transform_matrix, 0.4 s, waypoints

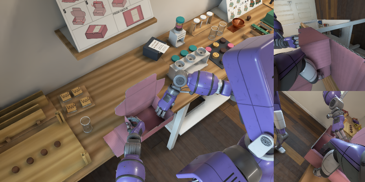R 437 -79 30, 1 -11 -99, -13 99 -11, 39, tips 15 23 125, 21 78 126, 4 76 126, -12 71 121. L 496 122 40, 90 0 -43, 5 99 9, 0, tips 14 -35 124, 21 -47 125, 3 -46 124, -12 -46 121. Base. Camera 25 455 1121, 46 -36 -81, -60 -80 2
right matrix: -0.991 -0.134 0.012 0.437 -0.134 0.985 -0.107 -0.079 0.002 -0.108 -0.994 0.030; gripper: 0.039; thumb: 0.015 0.023 0.125; index: 0.021 0.078 0.126; middle: 0.004 0.076 0.126; ring: -0.012 0.071 0.121
left matrix: -0.432 0.045 0.901 0.496 0.102 0.995 -0.001 0.122 -0.896 0.092 -0.434 0.040; gripper: 0.000; thumb: 0.014 -0.035 0.124; index: 0.021 -0.047 0.125; middle: 0.003 -0.046 0.124; ring: -0.012 -0.046 0.121
base: 0.000 0.000 0.000

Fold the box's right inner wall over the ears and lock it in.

right matrix: -0.991 -0.133 0.011 0.437 -0.134 0.985 -0.108 -0.082 0.003 -0.109 -0.994 0.032; gripper: 0.033; thumb: 0.015 0.029 0.125; index: 0.021 0.077 0.126; middle: 0.004 0.076 0.125; ring: -0.013 0.071 0.122
left matrix: -0.428 0.046 0.903 0.495 0.106 0.994 -0.001 0.122 -0.898 0.095 -0.430 0.031; thumb: 0.017 -0.073 0.104; index: 0.017 -0.019 0.108; middle: 0.005 -0.038 0.120; ring: -0.012 -0.044 0.120
